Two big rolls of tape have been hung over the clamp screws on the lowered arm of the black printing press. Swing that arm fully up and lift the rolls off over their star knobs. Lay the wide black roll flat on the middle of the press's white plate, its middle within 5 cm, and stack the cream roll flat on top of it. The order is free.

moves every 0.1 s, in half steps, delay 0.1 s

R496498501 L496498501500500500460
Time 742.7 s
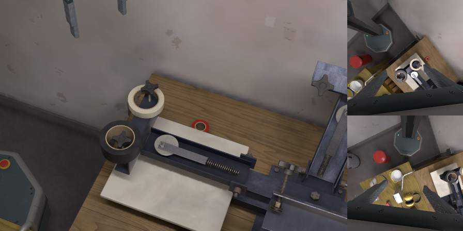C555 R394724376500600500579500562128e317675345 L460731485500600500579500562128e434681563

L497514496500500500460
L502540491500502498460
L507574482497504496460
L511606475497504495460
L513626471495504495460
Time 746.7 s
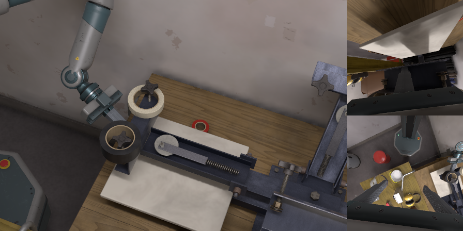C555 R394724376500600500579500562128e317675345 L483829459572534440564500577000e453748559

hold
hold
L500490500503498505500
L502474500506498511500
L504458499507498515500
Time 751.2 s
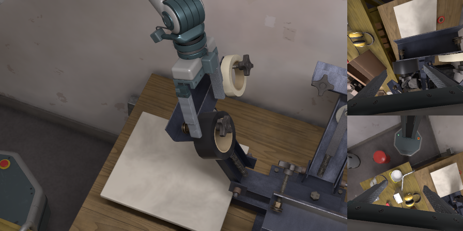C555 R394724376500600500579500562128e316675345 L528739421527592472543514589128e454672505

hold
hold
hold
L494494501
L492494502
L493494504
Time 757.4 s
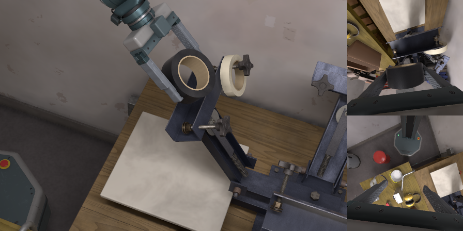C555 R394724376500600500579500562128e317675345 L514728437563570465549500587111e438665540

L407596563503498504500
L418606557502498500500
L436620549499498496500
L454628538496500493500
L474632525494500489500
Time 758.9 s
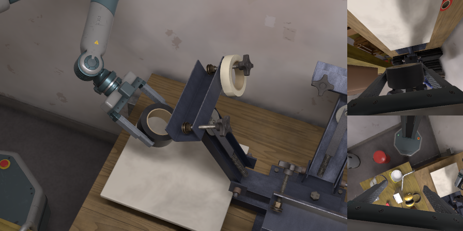C555 R394724376500600500579500562128e316675345 L504806451578545457548500588111e454747558

L525632501490498480500e447678500
L527632501490498480500e442666493
L524632499490500480500e436658484
L522626500490500480500e435644478
L518614500492500481500e438626474
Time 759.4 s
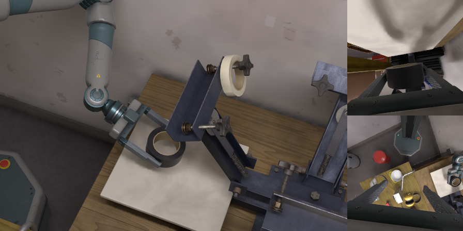C555 R394724376500600500579500562128e316675345 L510834451584530455547501588111e442781557

L512588500495500487500
L508560500496500493500
L504538501
L500528502
L500516500
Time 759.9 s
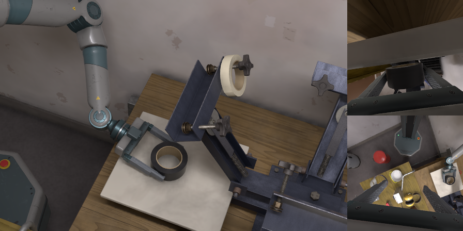C555 R394724376500600500579500562128e317675345 L512850450586522454547500588111e435795554

L498508500
hold
hold
L498498500500500500500
hold
hold
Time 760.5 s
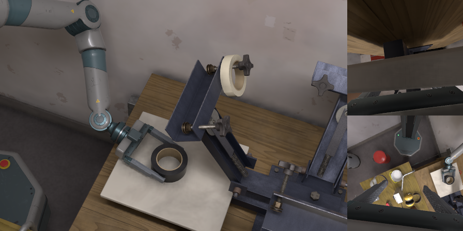C555 R394724376500600500579500562128e317675345 L512851450586521454547499588111e434796553

hold
L498496500500500500500
hold
hold
hold
L498496500500500500517
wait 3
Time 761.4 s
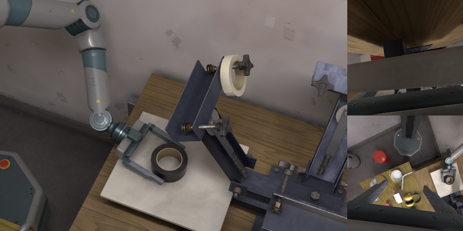C555 R394724376500600500579500562128e317675345 L512851450586521454547499588128e434796553

hold
L498484500501500506500
L498464500505500513500
L498430502511500524500
L495402503517500533500
L493380505520500539500e591328515
L490372510520500539500e583314508
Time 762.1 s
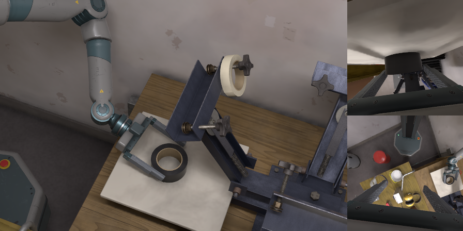C555 R394724376500600500579500562128e317675345 L512840451583536456546501589128e445776557

L487366519520498537500
L487364527517496533500
L486362533513494532500
L489362537510494529500
L489362539510492529500
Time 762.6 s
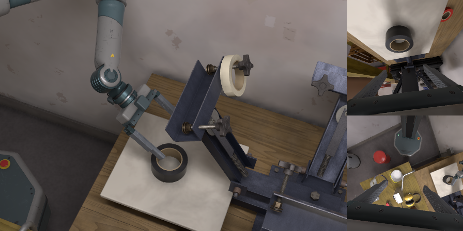C555 R394724376500600500579500562128e317675345 L511813455572560464544502590128e456735558

L490362541509492527500
L490360541509492527500
L490362541509492527500
L492362540509492527500
L495362538507492527500
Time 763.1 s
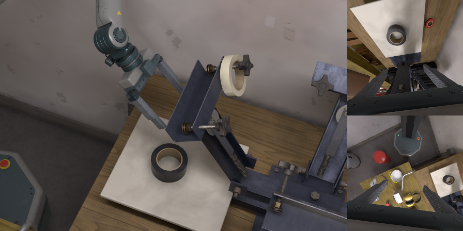C555 R394724376500600500579500562128e317675345 L509786464560575472539503592128e447694556

L509362535507492527500
L526364527507492525500e448392463
L542374518507492525500
L557388509507494523500
L571404500507496523500
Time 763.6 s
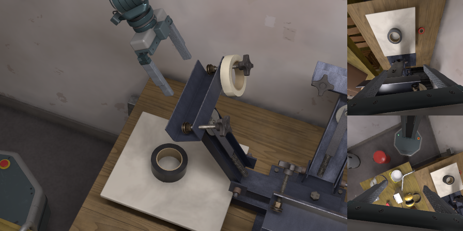C555 R394724375500600500579500562128e317675345 L514758470547586480533504594128e438672550

L582418494506498519500
L591430488505500517500
L599438484505500513500
L595448485504500511500
L581458486504500507500
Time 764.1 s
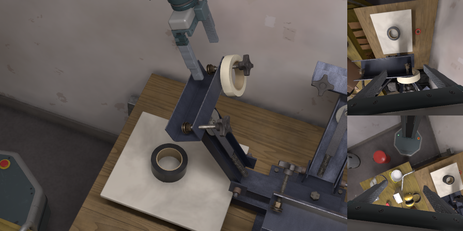C555 R394724376500600500579500562128e316675345 L533743469535592485531504595128e448674535

L555472491501500504500
L530482496
hold
hold
L496496501
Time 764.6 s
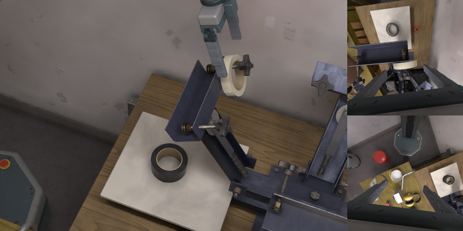C555 R394724376500600500579500562128e316675345 L543739467532594485531504595128e452675528

hold
hold
hold
L496498501
L496498501
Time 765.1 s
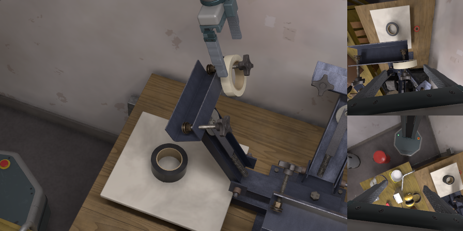C555 R394724376500600500579500562128e316675345 L543739467532594485531504595128e452675528

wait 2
L504518497
L511538494502500500500
L515556493502502500500
L516560491
L515558491e522524477
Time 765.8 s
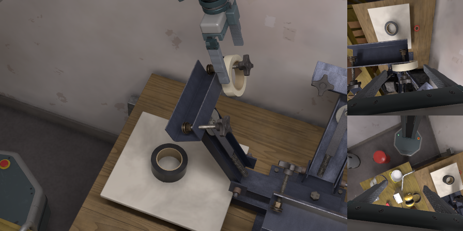C555 R394724376500600500579500562128e316675345 L546747466532594486532503595128e455679526

L515550491e520520476
L513544493
L509538494
L505526497
hold
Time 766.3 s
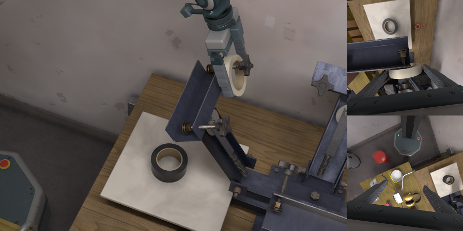C555 R394724376500600500579500562128e316675345 L549756464532594486532503595128e458682523

hold
L496498501500500500460
L496498501500500500460
L496498501500500500460
L496496501500500500490
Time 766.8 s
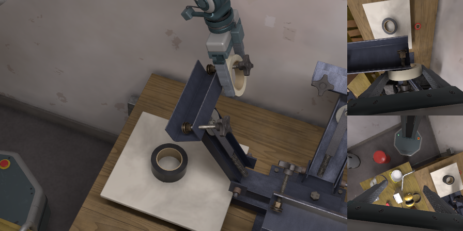C555 R394724376500600500579500562128e316675345 L549757464532594486532503595108e458683523

L496494501500500498490
L492480502499502494490
L488464502500504490500
L488448500499506484500
L494442499496506480500
L515442491493504473500
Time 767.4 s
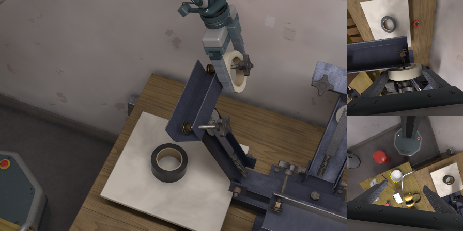C555 R394724376500600500579500562128e316675345 L548751464539591484535502594108e455679527

L536448487489502467500
L546450483486500462500
L546448483486500458500e484484513
L534454485486500462500e484482511
L520460488488502470500e487484505
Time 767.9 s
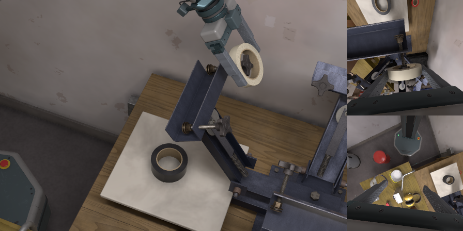C555 R394724376500600500579500562128e316675345 L557741461560576477535501594108e451676531

L509474492e494492501
L502484498496500491500e500498498
Le503502495
hold
L496496501
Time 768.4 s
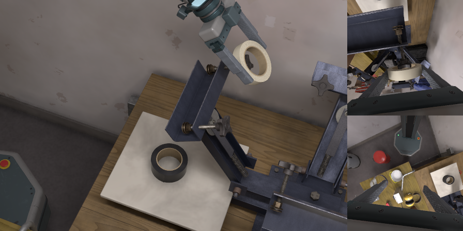C555 R394724376500600500579500562128e316675345 L559738460566570474536501593108e450675532

hold
L487484498
L476464493
L456438484
L433414481
L409408483e447440511
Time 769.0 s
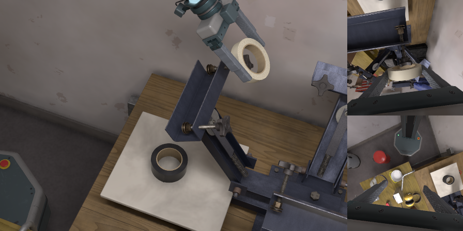C555 R394724376500600500579500562128e316675345 L555733459566570474536501593108e446670533

L387420498
L375452517502500500500
L371492538e435478572
L376528553e449508590
L386556562500500500500
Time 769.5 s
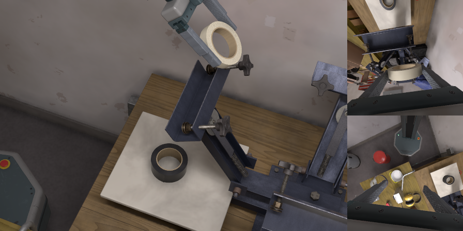C555 R394724375500600500579500562128e317675345 L532722460567570475535500593108e431662545

L394574560
L401588554500500498500
L409600547499500496500
L420612536496500493500
L437620523496502489500
